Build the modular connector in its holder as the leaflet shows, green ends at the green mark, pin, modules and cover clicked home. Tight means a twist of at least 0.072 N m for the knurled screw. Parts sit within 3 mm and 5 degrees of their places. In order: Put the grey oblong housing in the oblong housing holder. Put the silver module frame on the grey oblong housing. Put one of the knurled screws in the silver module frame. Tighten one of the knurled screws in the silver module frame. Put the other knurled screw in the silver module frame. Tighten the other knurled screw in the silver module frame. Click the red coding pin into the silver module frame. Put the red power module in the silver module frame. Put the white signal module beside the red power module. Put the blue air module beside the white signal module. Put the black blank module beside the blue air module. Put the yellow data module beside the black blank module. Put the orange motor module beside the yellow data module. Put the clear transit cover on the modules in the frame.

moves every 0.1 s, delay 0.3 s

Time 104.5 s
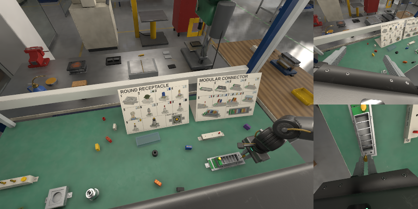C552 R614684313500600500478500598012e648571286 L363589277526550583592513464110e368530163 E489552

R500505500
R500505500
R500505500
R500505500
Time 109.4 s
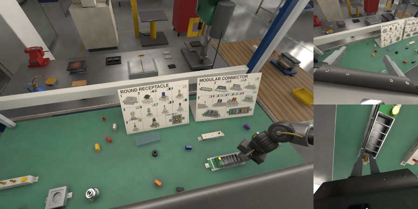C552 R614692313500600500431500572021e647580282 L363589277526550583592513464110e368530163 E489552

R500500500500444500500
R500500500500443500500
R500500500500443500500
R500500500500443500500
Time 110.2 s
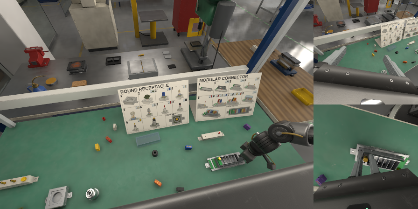C552 R614692313500600500427500432021e647579283 L363589277526550583592513464110e368530163 E489552

R500500500500443500500
R500500500500443500500
R500499500500443500500
R500500500500444500500
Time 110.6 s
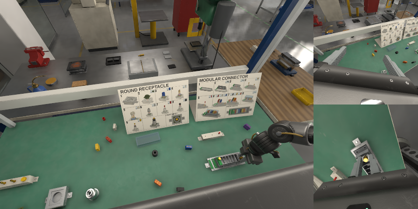C552 R614692313500600500501500400021e647578285 L363589277526550583592513464110e368530163 E489552

R500500500500444500500
R500500500500443500500
R500500500500443500500
R500500500500443500500
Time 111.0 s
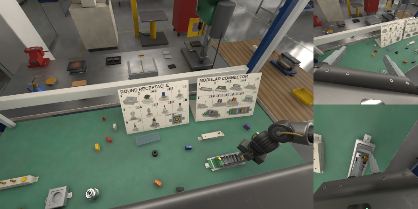C552 R614692313500600500574500433021e647577285 L363589277526550583592513464110e368530163 E489552

R500500500500443500500
R500500500500444500500e500496504
R500500500500443500500
R500499501500443500500
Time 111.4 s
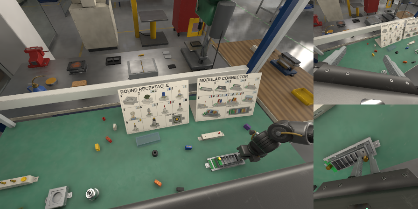C552 R613692313500600500598500521021e647577286 L363589277526550583592513464110e368530163 E489552

R500500500500444500500
R500500499500443500500
R500500500500443500500
R500500500500447500500
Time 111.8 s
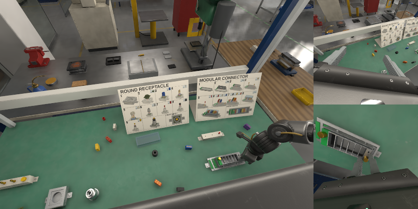C552 R613692313500600500559500581021e647576287 L363589277526550583592513464110e368530163 E489552

R500500500500466500500
hold
hold
hold
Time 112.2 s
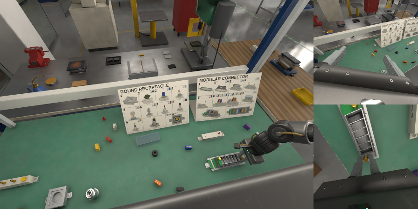C552 R613692313500600500483500598021e646575288 L363589277526550583592513464110e368530163 E489552

R500500500500500500488
hold
hold
hold
hold
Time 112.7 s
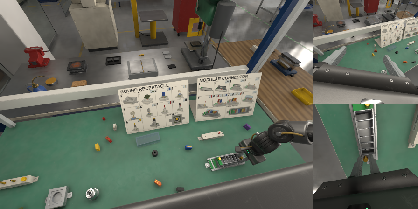C552 R613692313500600500471500596018e647575288 L363589277526550583592513464110e368530163 E489552

R500500500500500500496
R500500500500513500500
R500500500500535500500
R500500500500550500500
R500500500500555501500
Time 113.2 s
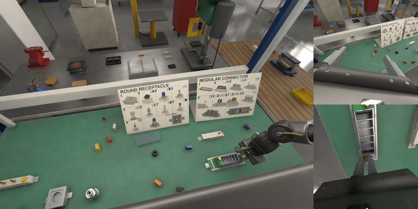C552 R613692313500600500473500596012e647575288 L363589277526550583592513464110e368530163 E489552

R500500500500556501500
R500500500500557500500
R500500500500557500500e499500501
R500500500500558500500
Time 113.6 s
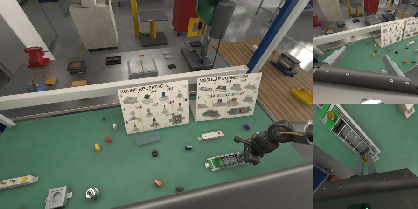C552 R614692313500600500552500585012e647576287 L363589277526550583592513464110e368530163 E489552

R500500500500557500500
R500500500500556500500
R500500499500556500500
R500500499500558500500
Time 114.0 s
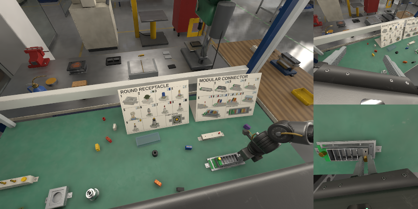C552 R614692313500600500596500528012e647576287 L363589277526550583592513464110e368530163 E489552

R500500499500558500500
R499500500500557500500
R499500500500556500500
R499500500500556500500
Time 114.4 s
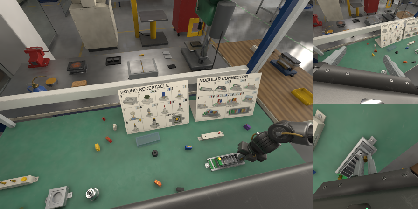C552 R614692313500600500585500448012e647577285 L363589277526550583592513464110e368530163 E489552

R500500500500556501500
R500500500500557501500e500499501
R500500500500557500500
R500500500500557500500
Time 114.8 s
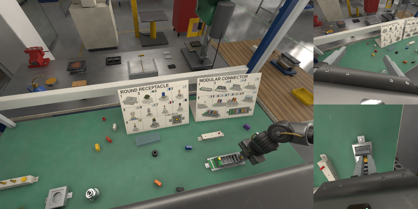C552 R613692313500600500519500402012e647578285 L363589277526550583592513464110e368530163 E489552

R500500500500557500500
R500500500500557500500
R500500500500557500500
R500500500500557500500
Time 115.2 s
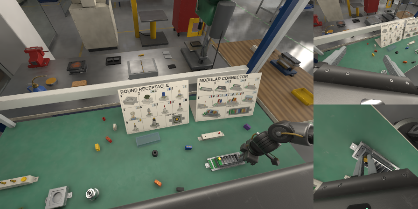C552 R614692313500600500441500420012e647578284 L363589277526550583592513464110e368530163 E489552

R500500500500557500500
R500500500500557500500
R500500500500557500500
R500500500500557500500
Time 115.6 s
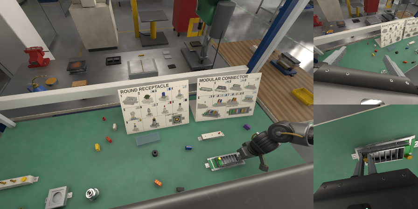C552 R614692313500600500401500490012e647579283 L363589277526550583592513464110e368530163 E489552

R500500500500545500510
R500500500500522500509
R500499500500506500500
hold
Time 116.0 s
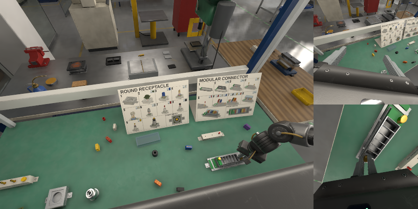C552 R613692313500600500428500570012e647580282 L363589277526550583592513464110e368530163 E489552

R500500500500487500500
R500500500500465500500e500496504
R500500500500450500500
R500500501500445500500
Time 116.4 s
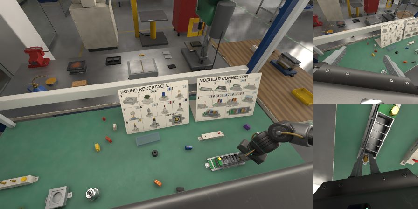C552 R613692313500600500431500572021e647580282 L363589277526550583592513464110e368530163 E489552

R500500500500444500500
R500500500500443500500
R500500499500444500500
R500500500500444500500
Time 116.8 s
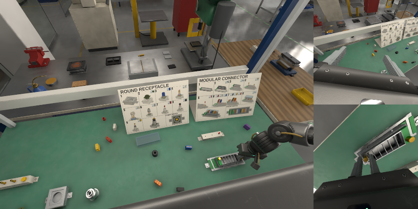C552 R614692313500600500400500509021e647579283 L363589277526550583592513464110e368530163 E489552

R500500500500444500500
R500500500500444500500
R500500500500444500500
R500499500500444500500
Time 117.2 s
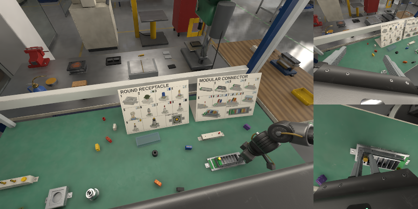C552 R613692313500600500426500433021e647579284 L363589277526550583592513464110e368530163 E489552

R500500500500444500500
R500500500500444500500
R500500500500444500500e500496505
R500500500500443500500
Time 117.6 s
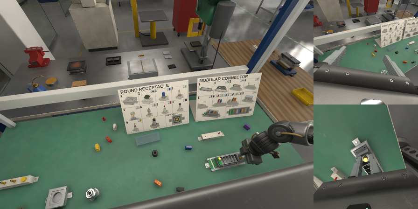C552 R613692313500600500499500400021e647578284 L363589277526550583592513464110e368530163 E489552

R500500500500443500500
R500500499500443500500
R500499500500444500500
R500500500500444500500
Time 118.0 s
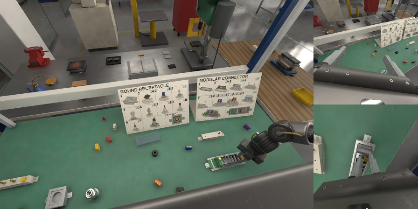C552 R613692313500600500580500440021e647577286 L363589277526550583592513464110e368530163 E489552

R500500500500444500500
R500500501500444500500
R501500500500444500500
R500500500500444500500
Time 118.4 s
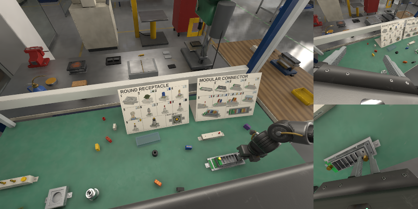C552 R613692313500600500598500518021e647576287 L363589277526550583592513464110e368530163 E489552

R500500500500443500500
R500500500500444500500
R500500500500444500500
R500500500500444500500
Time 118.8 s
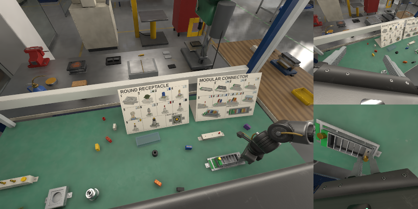C552 R613692313500600500553500585021e647576287 L363589277526550583592513464110e368530163 E489552

R500500500500456500500e499496505
R500500500500478500500
hold
hold
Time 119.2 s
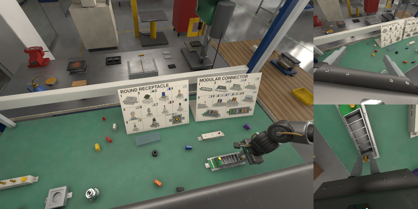C552 R613692313500600500481500598021e646575288 L363589277526550583592513464110e368530163 E489552

R500500500500500500500
hold
hold
R500500500500500500488
hold
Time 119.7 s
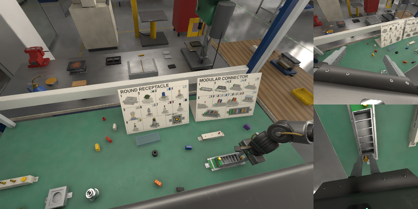C552 R613692313500600500475500597021e646575289 L363589277526550583592513464110e368530163 E489552

hold
hold
R500499500500513500500
R500499500500535500496
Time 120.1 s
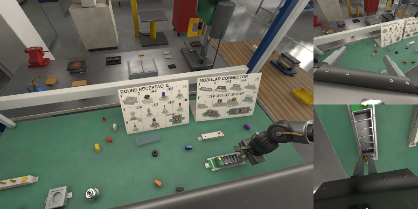C552 R613692313500600500475500597012e646575289 L363589277526550583592513464110e368530163 E489552

R500499500500550500500
R500499500500555500500
R500499500500556500500
R500500500500557500500
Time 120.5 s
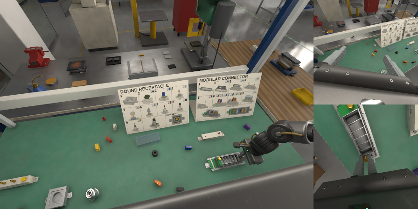C552 R613692313500600500508500600012e646575288 L363589277526550583592513464110e368530163 E489552

R500499500500556500500
R500499499500556500500
R500499500500557500500
R500500500500556500500
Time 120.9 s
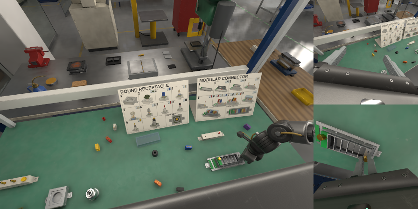C552 R613692313500600500584500554012e646576287 L363589277526550583592513464110e368530163 E489552

R500499500500556500500
R500499499500556500500
R500499500500556500500
R500500500500557500500
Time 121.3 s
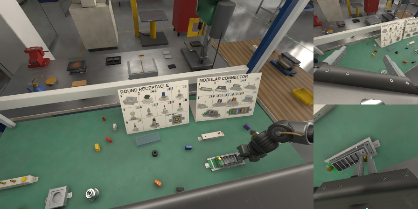C552 R614692313500600500597500475012e647577286 L363589277526550583592513464110e368530163 E489552

R500499500500557500500
R500499499500556500500e500499501
R499499500500556500500
R499499500500557500500
